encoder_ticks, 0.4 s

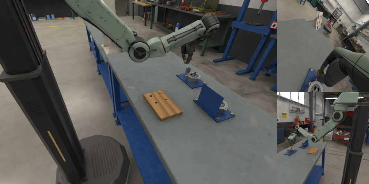R joints 13 38 76 41 -108 -84, 696 -13 151, 12 0 -99, 11 99 1, 9, tips 20 37 148, 21 75 150, 8 54 76, -14 52 67. Torso joints 731. Base. Camera 112 -688 518, 30 75 -60, 93 -36 1
2197,2485,2916,2509,823,1097,9,20,37,148,21,75,150,8,54,76,-14,52,67,731,0,0,2048

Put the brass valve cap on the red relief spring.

2169,2602,2677,2486,849,1019,0,21,48,146,22,65,147,8,54,76,-14,52,67,731,0,0,2048
